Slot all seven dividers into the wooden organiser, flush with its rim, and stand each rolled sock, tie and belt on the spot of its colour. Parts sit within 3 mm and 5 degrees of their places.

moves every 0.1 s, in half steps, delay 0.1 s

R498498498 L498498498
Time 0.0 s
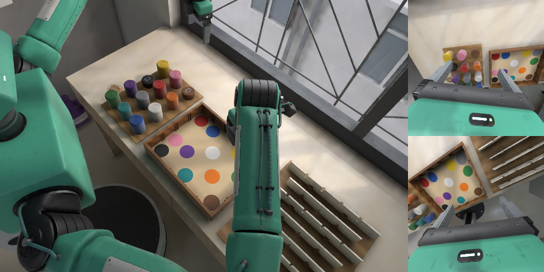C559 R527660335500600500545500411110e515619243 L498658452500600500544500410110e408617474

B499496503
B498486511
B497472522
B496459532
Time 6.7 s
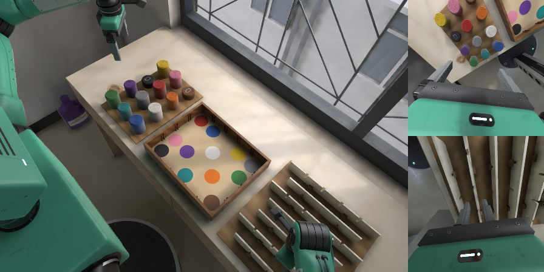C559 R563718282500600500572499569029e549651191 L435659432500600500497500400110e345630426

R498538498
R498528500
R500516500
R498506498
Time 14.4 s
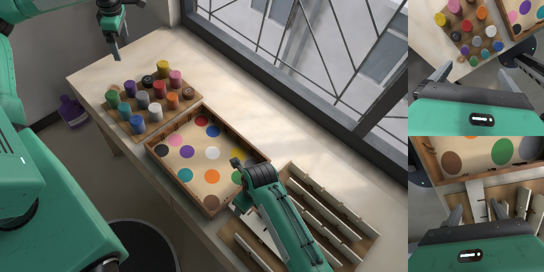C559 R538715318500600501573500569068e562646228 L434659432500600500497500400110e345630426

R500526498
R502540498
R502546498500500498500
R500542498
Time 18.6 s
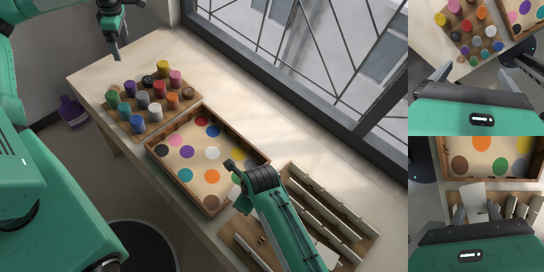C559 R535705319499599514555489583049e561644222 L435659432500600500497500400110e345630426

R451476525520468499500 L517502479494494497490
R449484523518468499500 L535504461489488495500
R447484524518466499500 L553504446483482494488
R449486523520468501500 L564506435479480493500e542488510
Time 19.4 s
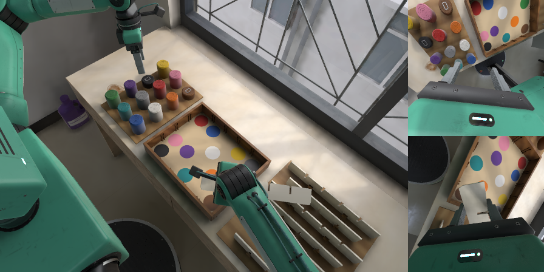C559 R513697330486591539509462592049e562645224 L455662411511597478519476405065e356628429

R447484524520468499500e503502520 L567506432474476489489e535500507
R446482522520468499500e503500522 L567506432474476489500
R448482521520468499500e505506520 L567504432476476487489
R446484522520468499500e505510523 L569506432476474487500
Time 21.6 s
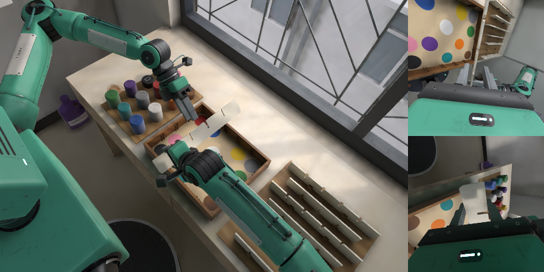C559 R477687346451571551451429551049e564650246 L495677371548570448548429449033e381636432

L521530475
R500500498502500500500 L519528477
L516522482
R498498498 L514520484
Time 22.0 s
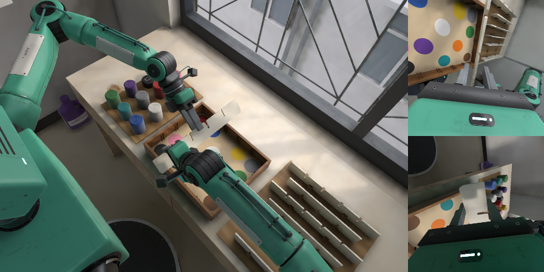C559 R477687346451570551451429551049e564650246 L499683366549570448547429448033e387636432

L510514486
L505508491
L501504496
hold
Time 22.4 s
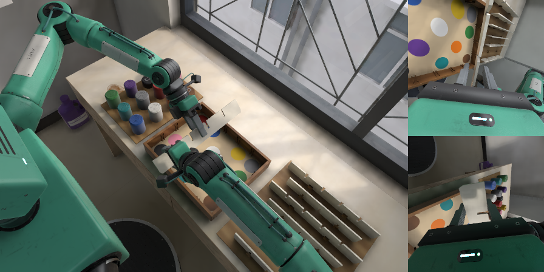C559 R477687346451570552451429551049e564650246 L502687364549570448547429448033e391637432

hold
L498496498500500500467
hold
hold
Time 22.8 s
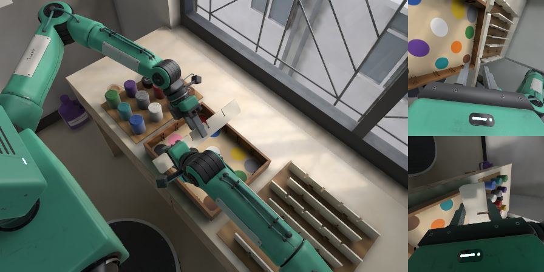C559 R477687346451570552451429551049e564650246 L502687363549570448547429448030e391637432

hold
hold
hold
R498498498500500500522
hold
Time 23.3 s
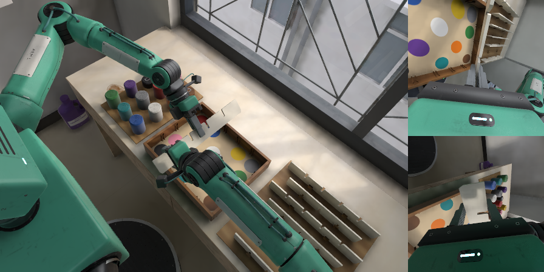C559 R477687346451570551451429551049e564650246 L502687363549570448548429448005e391637432

hold
hold
R503494495
R509484489
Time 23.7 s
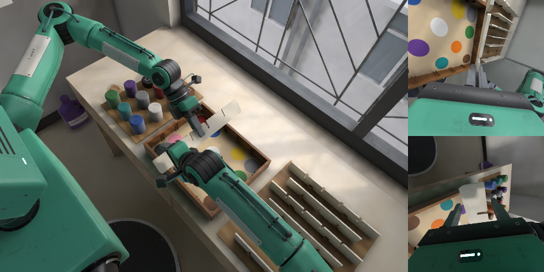C559 R477687346451570551451429551071e564650246 L502687363549570448547429448005e391637432

R517470477
R528458468 L498498498
R537452462500502500500
R543456464498504500500
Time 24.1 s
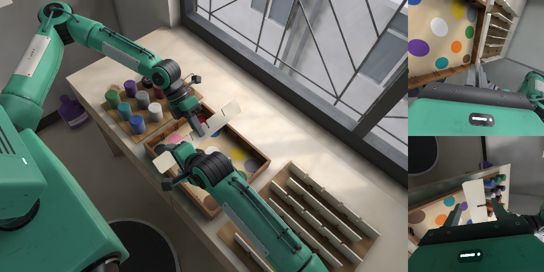C559 R482680341451570552451429551071e563648239 L502687364549570448547429448005e391637432

R554472468494510501497e491490439 L498500498500496502500
R569492476488520500500e492490441 L498502498499490506500
R578506481484528500497e491496449 L497504496499482510500
R582514482482532501500e490496455 L495506497500474514500
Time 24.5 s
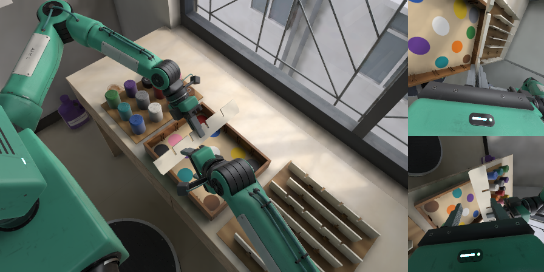C559 R496676334457574552458432560065e562646225 L502688363549571451552430451005e391636432

R580514483480532499497 L495508495500470516500
R576512483480532499500 L495508495501470518500e522444483
R575514485482532501497 L495506497501470518500e524442481
R577514485482532499500 L494508497503468518500
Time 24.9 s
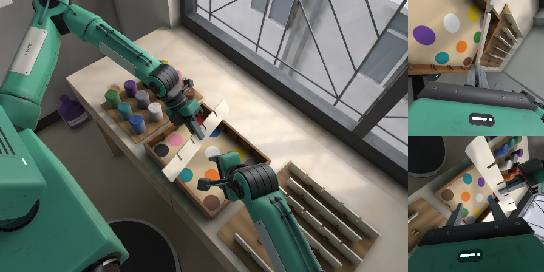C559 R514679330469581550475442578059e559645216 L501690363550578462570438465005e394625429

R574514483482530499497 L494508497503468518500
R572512484482530499500 L494506497501468518500
R572512484482532499497 L492508497499468518500
R572512484480532499500 L492508497501470518500
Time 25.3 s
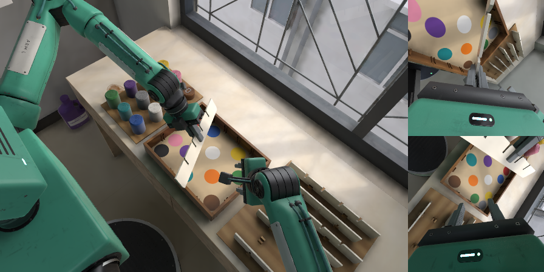C559 R530682327480587545495454588053e558645212 L500692362546585474584449483005e400614424

R570512482480532501497 L492508497501470518500
R570512482482532501500e500494500 L493506495501468518500
R570512482482532499497e501490506 L493506495501468518500e534468471
R570510482482532499500e502490512 L491506495501470518500
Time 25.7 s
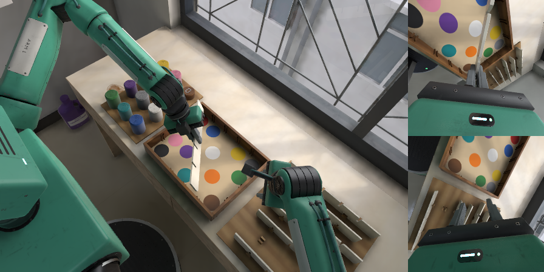C559 R547686323489593535518467593047e558644211 L499694361539591485592462504005e406607419

R570510482482532499497 L489506495501470518500
R572510482482532499500 L489508495499468518500
R572512482480530499497 L492506497501468518500
R572512482480530499500 L492508497501470518500e535482475
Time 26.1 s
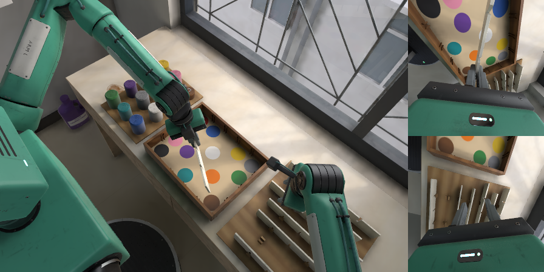C559 R563688319496597524540480589041e558643212 L498696360528596493593475527005e412602413

R572510482482532499497 L491508495501470518500
R574510482482532499500 L491506495501470518500
R574516480482532501497 L489506495501468518500
R572522482482530499500 L490508497501468518500
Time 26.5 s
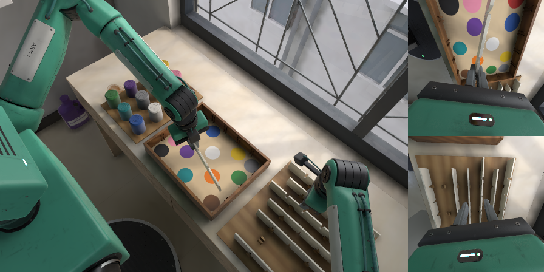C559 R580691314499599510560493579035e560642217 L496698360515599499587488548005e419598407

R560532483486524498497 L489510495501470518500
R545544488492516499500e505506520 L491510495500470516500
R529550492496508499500 L491524493500478512500
R514548496 L493546491499490506500
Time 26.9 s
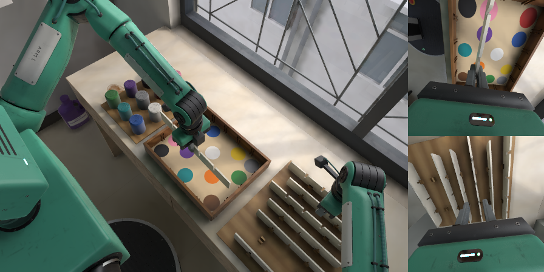C559 R592700311500600501572500569032e561643222 L495701359502600501575498566005e425598403

R502536500 L495558493e533522493
R498522500 L495552497e530512486
R496510499500500500497 L496536499e524506486
L496522501e517506490
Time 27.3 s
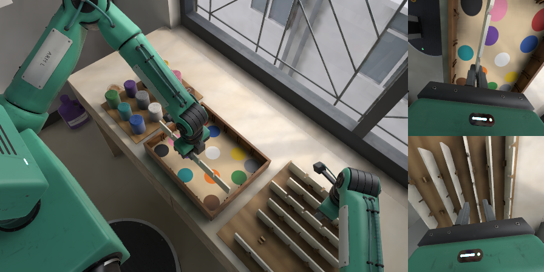C559 R594707311500600501573500569032e561645223 L494713357500600500573500568005e432601401

L496512501
hold
L498498500
R498498500
hold
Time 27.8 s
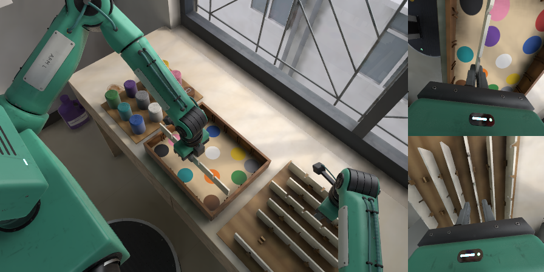C559 R593708311500600501573500569029e561646223 L494715357500600500573500568005e434601399

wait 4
R496496501
hold
R496496501
hold
hold
L496508499
L494520497500500502500e517508492
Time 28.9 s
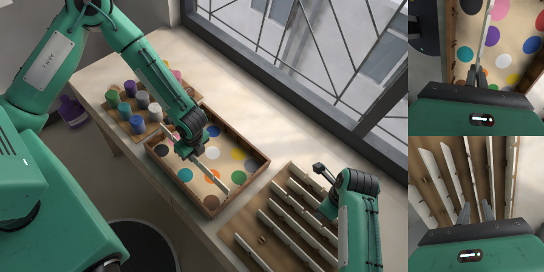C559 R593708311500600501573500569029e561646223 L494715357500600500573499568005e434601399

L495526497e520506487
L498524498e520506487
L498526500e520506487
L498530500e522508485
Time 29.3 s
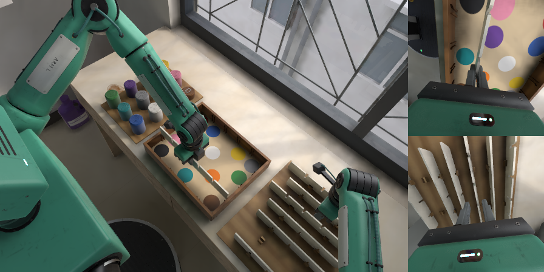C559 R593708311500600501573500569029e561646223 L494721357499600501573500568005e437602397

L496538501e527510480
L498542500e531512477
L498534500e526512482
L498522500e518510487
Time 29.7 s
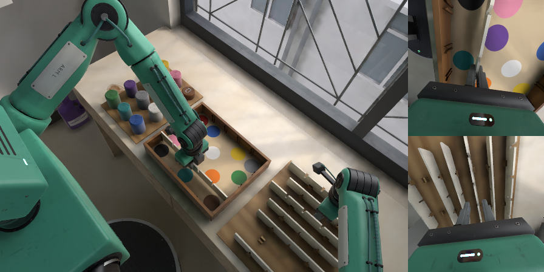C559 R593708311500600501573500569029e561646223 L494730357499600500573500568005e443603392

L498510500e509506495
Le504506501
hold
hold
L496504501502500500520
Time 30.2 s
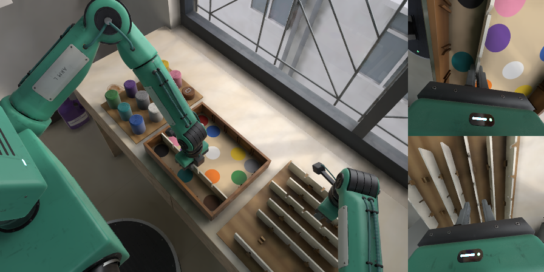C559 R593708311500600501573500569029e561646223 L494731357499600500574500568005e445604390

hold
L498500500
hold
R496498501
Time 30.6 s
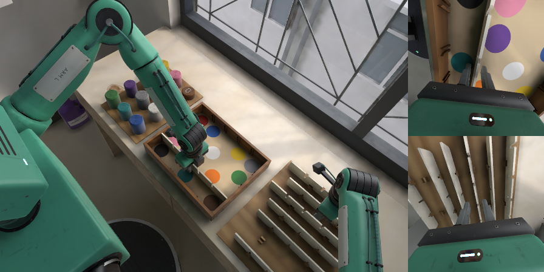C559 R593708311500600500573500569029e561646223 L494732357499600501574500568025e445604390

R496508501 L496484499
R498520500 L498468498
R498540500 L498440500
R498554500 L498418500
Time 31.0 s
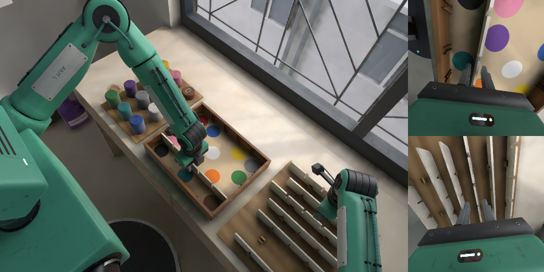C559 R593710311500600500573500569029e561647223 L494729357499600501574500568025e444602390

R498556500502498498500 L496412499
R498550500 L496422499498500500500
R498546500500500500500 L498444498
R498540500e502510514 L498464500e486486500
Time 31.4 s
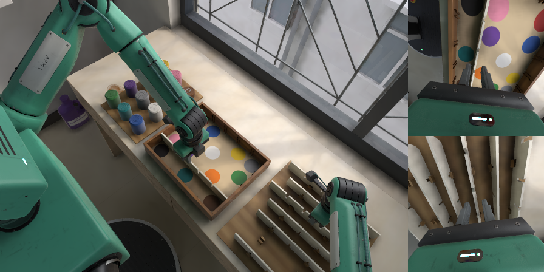C559 R593722311500600501572499569029e562651224 L494712357499600501574500568025e434594393

R498530500 L498484500
R498516498 L498494500
hold
hold
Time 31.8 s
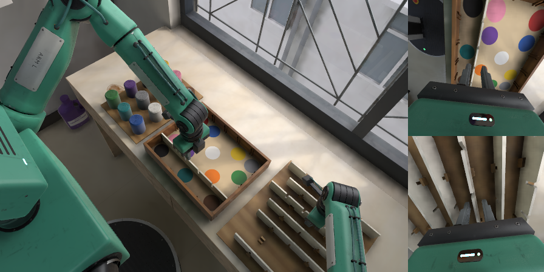C559 R594729311500600501572500569029e562653225 L494707357499600501574500568025e432591392

R496498501500500500471
hold
hold
R498496500
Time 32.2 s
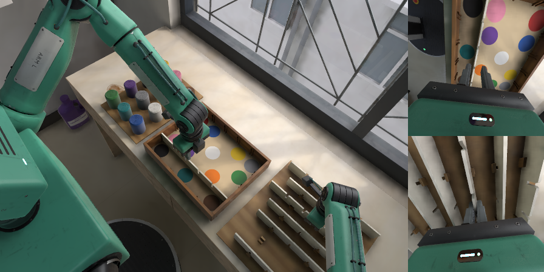C559 R593730311500600501572500569004e562653225 L494707357499600501574500568025e432591392

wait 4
L496498501
hold
hold
hold
R498482500 L491496507500506500500
R498464500 L484494516500512500500
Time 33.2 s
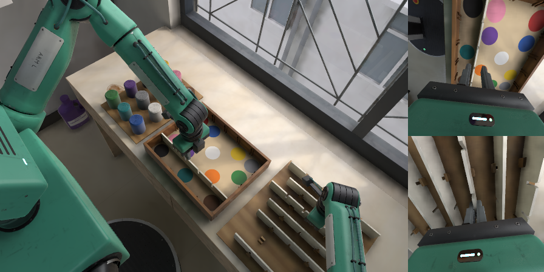C559 R593730311500600501572500569004e562653225 L494707357499600501574500568025e431591392

R496434501 L474490528500522498500
R491412505 L467488537500532498500
R469412521e499468506 L461486542500536500500
R444426536e503470520 L461486542500536502500e453510537
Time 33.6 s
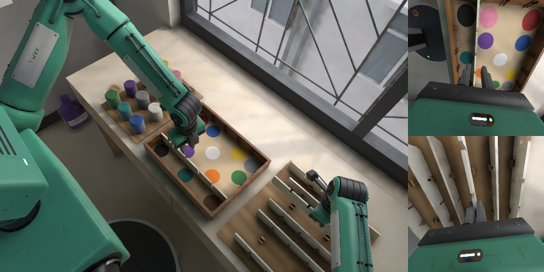C559 R593717311500600501572499569004e562650224 L489705363500600501583500555025e425592398

R422456549e505482534 L463484541500536500500e455508537
R411484557e506490544 L467484539500536500500e452520547
R405498560e505496552 L463488540500536502500e445538554
R406498562e504496558 L465488539500536500500e444534546
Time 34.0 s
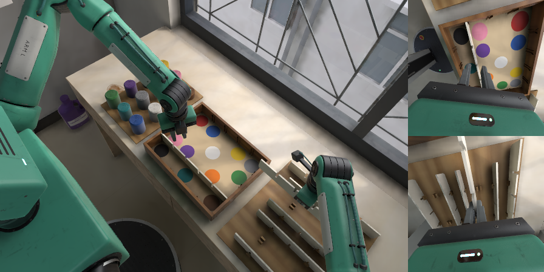C559 R578707321500600501572499569004e562645229 L482702372500600501595500530025e413595408

R406496562e503496562 L465488539500536500500e445536542
R405496560e501496566 L465486537500536500500e445540542
R403498560e498496573 L465486537500536500500e444534536
R403498560e496500575 L467486537500536500500
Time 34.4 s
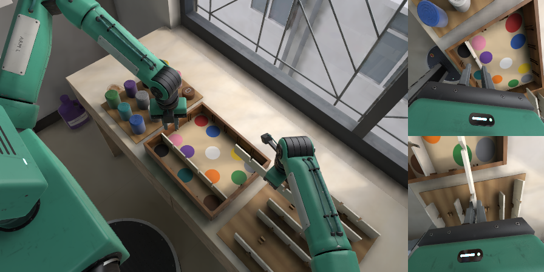C559 R558707335500600501572500569004e563643242 L475700381500600501600500503025e400602418

R405498560e493496578 L467486537500536500500
R407498559 L467486535500538500500
R407496559 L467486535500538500500
R405498560 L469488537500536500500
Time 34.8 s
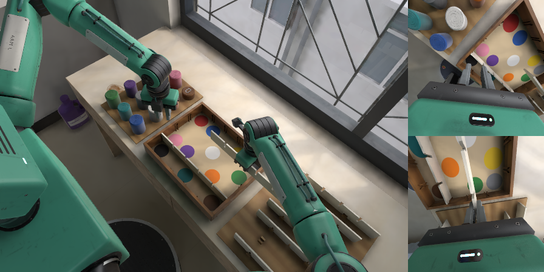C559 R538707349500600500572500569004e562642259 L468697389500600500597500475025e388606422

R407498559e473498593 L469486537502536500500
R413498557e470496587 L469486537502536500500
R420500550e469500579 L469486535500536502500
R431508542e471506567 L469488535500536502500
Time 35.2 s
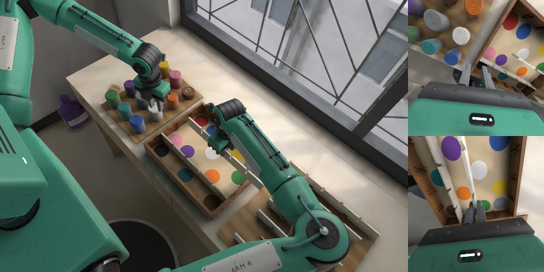C559 R518707362500600500572500569004e557642278 L462694398501600501586500449025e376610425

R452520529 L469486535500536500500
R472528516 L469484535500536500500e456514502
R489526506 L469486535500536500500e460512500
R498518498 L471486534502538500500
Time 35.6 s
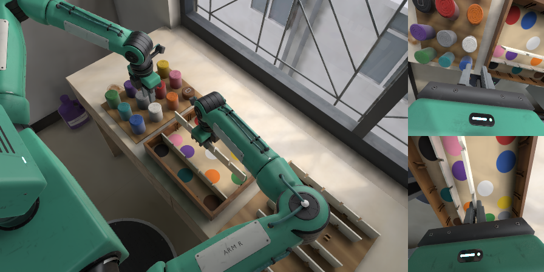C559 R507711370500600500572500569004e552644289 L455692406500600500569500428025e366614426

R499508496 L469486535502538500500
L467486537500536500500
L467486537500536500500
L469486537502536502500
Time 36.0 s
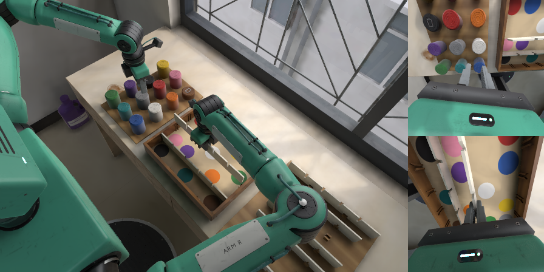C559 R506714370500600501572500569004e552645290 L448689415501600500546500411025e355619426

L467484537502536502500e469510494
L467484537500536500500
L467484537500536500500
L471486534500532500500
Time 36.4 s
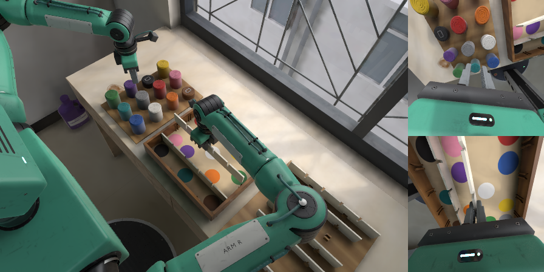C559 R506714370500600501572500569004e552645289 L441686424501600500521500402025e347622424

L476488528500526500500
L481490521502520500500
L488492514502514500500
L491494507500508502500
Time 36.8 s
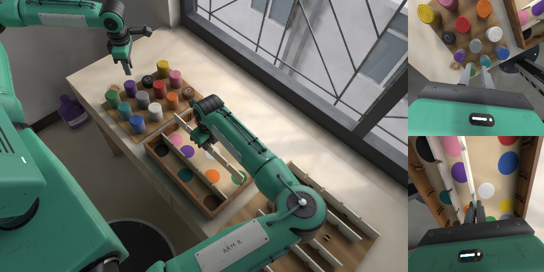C559 R506714370500600500572500569004e552645289 L435684431501600500500500400025e341626423

L496496503500504502500
hold
hold
L499498496
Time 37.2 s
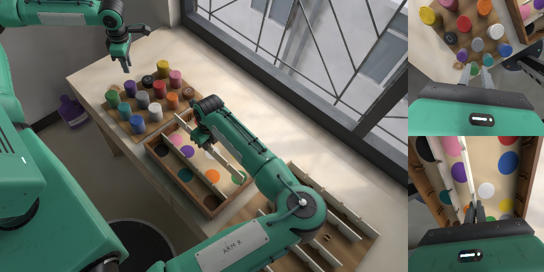C559 R506714370500600500572500569004e552645289 L434683432500600500496500400025e341626423

hold
hold
R501498496 L501498496
R503498495 L503496494
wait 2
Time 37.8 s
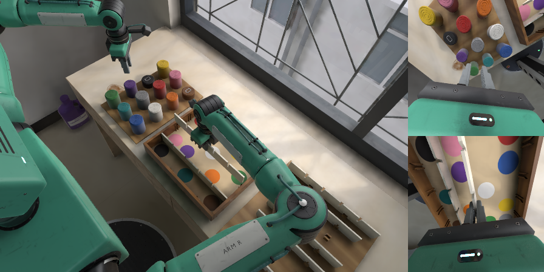C559 R507714370500600500572500569004e552645289 L435683432500600500496500400025e341626423

hold
R498508498
R498518498500502500500
R500524498 L500498498
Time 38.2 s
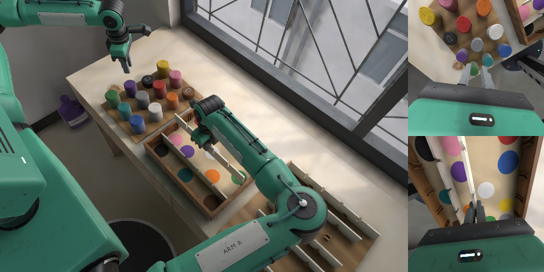C559 R507715370500600500572500569004e552646289 L435683432500600500496500400025e341626423

R500524498
R500528498
R500532498
R500538498
